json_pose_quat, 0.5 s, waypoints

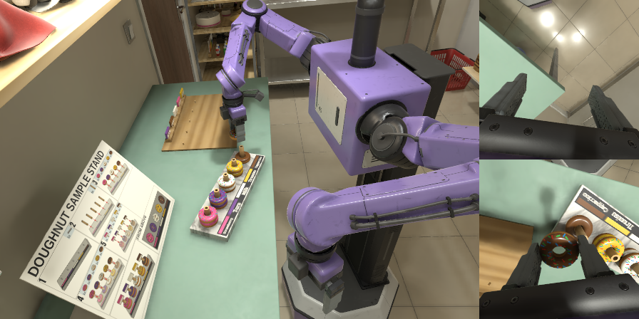R 379 -174 115, 0 -1 -100, -19 98 -1, 56. L 334 440 171, 0 0 -100, -34 94 0, 94. Base. Camera 472 741 780, -7 -76 -65, -98 18 -10
{"right": {"position": [0.379, -0.174, 0.115], "rotation": [0.000, -0.095, 0.995, -0.005], "gripper": 0.056}, "left": {"position": [0.334, 0.440, 0.171], "rotation": [0.001, 0.174, -0.985, -0.002], "gripper": 0.094}, "base": [0.000, 0.000, 0.000]}

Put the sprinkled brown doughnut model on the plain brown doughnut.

{"right": {"position": [0.376, -0.134, 0.105], "rotation": [-0.001, -0.099, 0.995, 0.001], "gripper": 0.048}, "left": {"rotation": [0.001, 0.171, -0.985, 0.001]}, "base": [0.000, 0.000, 0.001]}
